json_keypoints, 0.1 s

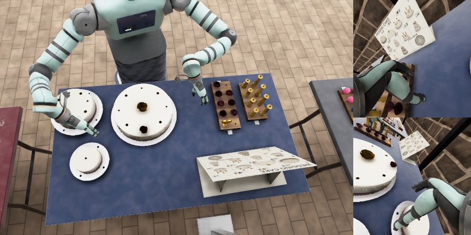R 550 -363 194, -7 11 -99, 81 59 1, 81, tips 13 -10 103, 18 89 104, 3 90 105. L 553 170 120, 1 -1 -100, -94 -35 -1, 54, tips 13 -6 104, 18 -72 105, 3 -72 105. Base. Camera 991 -172 1117, -35 19 -92, 37 93 5
{"right": {"points": [558.5, -376.1, 313.3, 509.5, -393.0, 194.0, 590.5, -333.4, 194.6], "thumb": [12.7, -10.4, 103.3], "index": [17.8, 89.0, 104.3], "middle": [3.4, 89.7, 105.3]}, "left": {"points": [552.2, 170.7, 240.0, 518.8, 157.1, 119.8, 587.7, 182.9, 120.2], "thumb": [12.9, -6.1, 104.4], "index": [17.9, -72.1, 105.1], "middle": [3.2, -72.4, 105.1]}, "base": [0.0, 0.0, 0.000]}

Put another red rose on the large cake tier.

{"right": {"points": [558.6, -375.9, 313.2, 509.6, -393.0, 193.9, 590.6, -333.4, 194.5], "thumb": [12.6, -10.3, 103.3]}, "left": {"points": [544.5, 219.9, 234.4, 511.2, 205.1, 114.3, 578.1, 235.0, 114.4], "thumb": [12.5, -5.7, 104.5], "index": [17.9, -71.9, 105.0], "middle": [3.3, -72.3, 105.1]}, "base": [-0.1, 0.0, 0.000]}
